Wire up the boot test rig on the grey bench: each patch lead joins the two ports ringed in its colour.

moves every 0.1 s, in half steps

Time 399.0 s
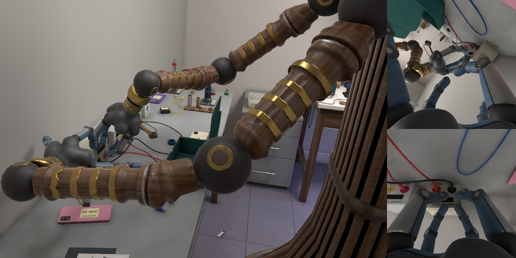C525 R431638510450586510426464443033t500475679i525500679m496528680r470503681e534587582 L433621466526524593484597479017t500519663i646500657m500482663r354500658e516582390

R501478502m502498499r501500500
Rm504497499r507496498
Rm504497499r507496498
Rm502498499r505497498
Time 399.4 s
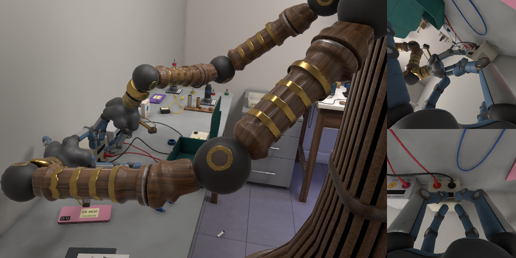C525 R430636510450586510426464443031t500475679i525500679m499526680r473502680e533586582 L433621466526524593485597479017t500519663i646500657m500482663r354500658e517582390

hold
Lt500501500
R511486511489498500500t500497500i503500500m500503500r498499500 L509500501492500492500m500499500
R524470527470494502500m500503500 L516504502483498481500
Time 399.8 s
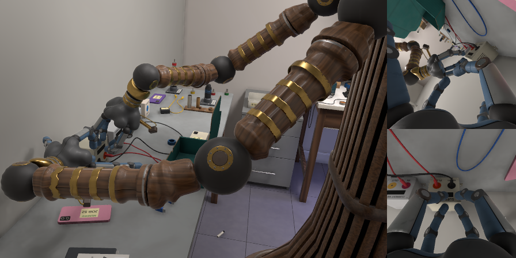C525 R431635511450586508426462444031t500475679i525500679m500525679r475500679e535587584 L433621465527526593487596477018t500519663i646500657m500481663r354500658e517582390

R537456541458490502500r498500500e584554562 L524506501474494470500
R542448550450488504500i501500500e607568549 L530510500466492460500
R545444551446486505500e611564538 L532512500462490455500
R546442553444486506500 L532514498459488454500
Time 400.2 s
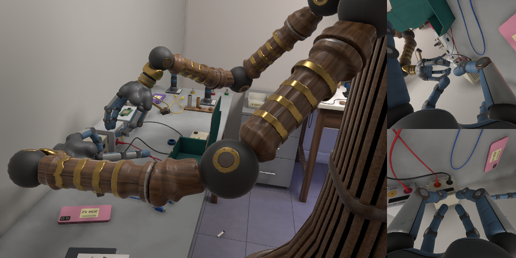C525 R440624519448581473432442455035t500472679i527500679m500527679r473500679e557600595 L439624465531539587516588455019t500519663i646500657m500481663r354500658e519581384

R546442553441486505500 L533516497459488452500e488474481
R540446550445488503500 L536518498456484451500e488470481
R535452544452488505500 L539518499451478451500e492474482
R525468529468492502500 L540518498450474452500e496476480
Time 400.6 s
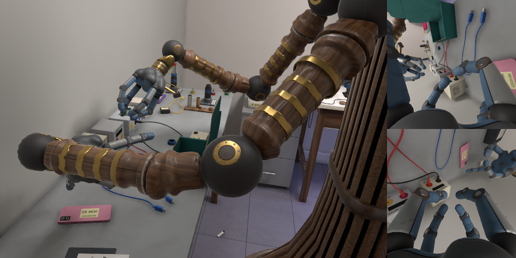C525 R448612528449562440438425475036t500472679i527500679m500527679r473500679e576609598 L447629464537555575552555434019t500520663i646500657m500481663r354500658e519576379

R511486511487496501500 L541520500449470454500e496476480
R503496501 L540520498448464459500e497476477
L540520498448462463500
L542518498449458465500
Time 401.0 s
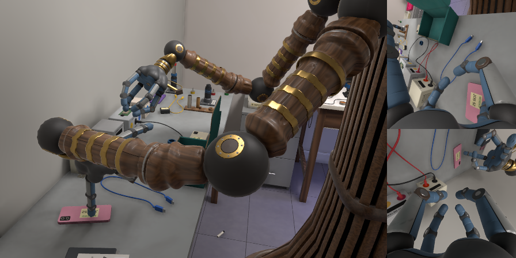C525 R450610529450558436439424478036t500472679i527500679m500527679r473500679e578610598 L455635463539570560580508440019t500520663i646500657m500481663r354500658e520571373

L542518498450454469500
L543520499452450472500
L543520499453446476500e504478479
L543520499456444482500e503476477
